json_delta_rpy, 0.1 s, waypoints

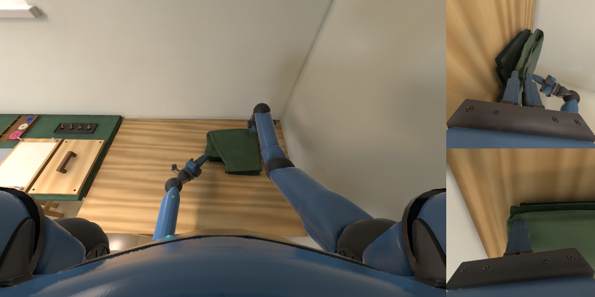R 699 -178 889, 21 2 -98, -97 -8 -21, 0. L 509 107 895, 80 -50 -33, 27 -18 95, 12. Base. Head 0 57. Camera 99 0 1639, 54 0 -84, 0 -100 0

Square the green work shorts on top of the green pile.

{"right": {"position": {"x": -0.2, "y": -0.2, "z": -2.4}, "rotation": {"roll": -0.1, "pitch": 0.2, "yaw": 0.0}}, "left": {"position": {"x": -6.7, "y": 5.1, "z": -0.9}, "rotation": {"roll": -0.3, "pitch": -0.5, "yaw": -0.5}, "grip": 0.16}, "base": {"forward": -0.5, "left": 0.4, "turn_left": 0.0}, "head": {"pan": 0.7, "tilt": -0.2}}
